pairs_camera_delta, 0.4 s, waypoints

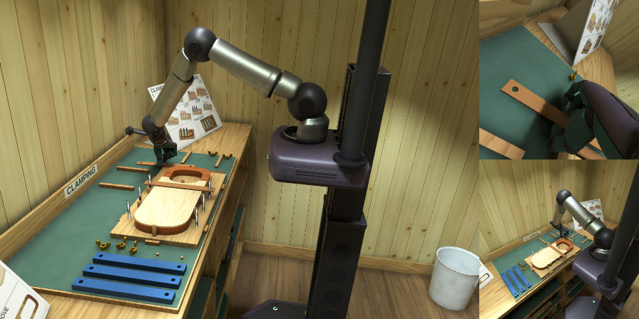R -304 21 1462, -2 91 41, 13 -41 90, 22, tips 16 21 106, 17 72 107, 6 44 74, -10 40 66, -22 39 59. Base. Camera 647, 5 -91 -41

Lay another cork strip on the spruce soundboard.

position x=+1 y=+6 z=+3 rotation rx=+0.1 ry=-0.1 rz=+0.1 grip=-5 thumb thumb_x=+1 thumb_y=+5 thumb_z=+0 index index_x=+1 index_y=-5 index_z=+0 middle middle_x=+0 middle_y=+0 middle_z=+0 ring ring_x=+0 ring_y=+0 ring_z=+0 little little_x=+0 little_y=+0 little_z=+0 | base forward=-1 left=+0 turn_left=+0.0
